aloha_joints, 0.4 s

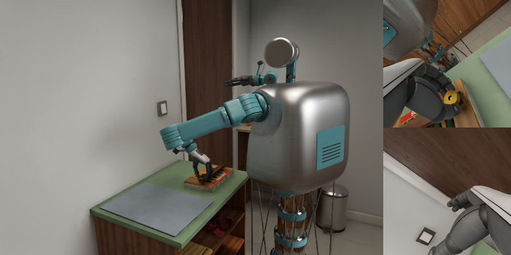R joints 50 0 -17 135 21 -95 111, 464 -28 507, 38 93 -3, 90 -37 -23, 96, tips 15 -12 123, 21 106 124, 4 106 125. L joints 57 59 -76 101 105 -86 -107, 315 272 71, 1 0 -100, 80 60 0, 22, tips 16 -28 124, 24 -65 125, 6 -65 126. Torso joints 417. Base. Camera -719 957 615, 83 -51 -23, -53 -85 -4
[1.001, 1.028, -1.321, 1.765, 1.833, -1.501, -1.862, 0.23, 0.016, -0.028, 0.124, 0.024, -0.065, 0.125, 0.006, -0.065, 0.126, 0.873, 0.006, -0.299, 2.353, 0.372, -1.663, 1.945, 1.00, 0.015, -0.012, 0.123, 0.021, 0.106, 0.124, 0.004, 0.106, 0.125, 0.417, 0.000, 0.000, 0.000]

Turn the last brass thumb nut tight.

[1.133, 0.837, -1.486, 1.770, 1.637, -1.828, -2.351, 0.07, 0.016, -0.038, 0.121, 0.023, -0.061, 0.124, 0.006, -0.060, 0.124, 0.871, 0.006, -0.300, 2.353, 0.371, -1.661, 1.945, 1.00, 0.015, -0.012, 0.123, 0.021, 0.106, 0.124, 0.004, 0.106, 0.125, 0.418, 0.000, 0.000, 0.000]
